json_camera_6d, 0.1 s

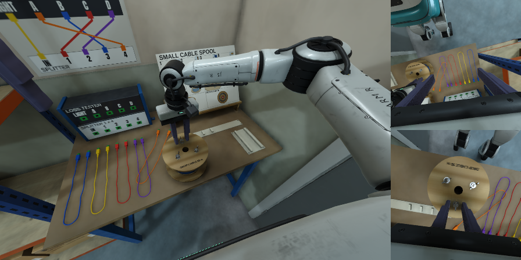R -56 36 526, 0 70 72, -91 30 -29, 34. L -307 -31 189, 0 70 72, -96 20 -19, 128. Base. Camera 519, 0 -70 -72
{"right": {"position": [-0.056, 0.036, 0.526], "rotation": [0.422, 0.651, -0.631, -0.907, 0.302, -0.295], "gripper": 0.034}, "left": {"position": [-0.307, -0.031, 0.189], "rotation": [0.276, 0.691, -0.668, -0.961, 0.199, -0.192], "gripper": 0.128}, "base": [0.000, 0.000, 0.000]}

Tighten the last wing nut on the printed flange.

{"right": {"position": [-0.056, 0.036, 0.527], "rotation": [0.442, 0.643, -0.626, -0.897, 0.316, -0.308], "gripper": 0.000}, "left": {"position": [-0.307, -0.031, 0.189], "rotation": [0.276, 0.691, -0.668, -0.961, 0.199, -0.192], "gripper": 0.128}, "base": [0.000, 0.000, 0.000]}
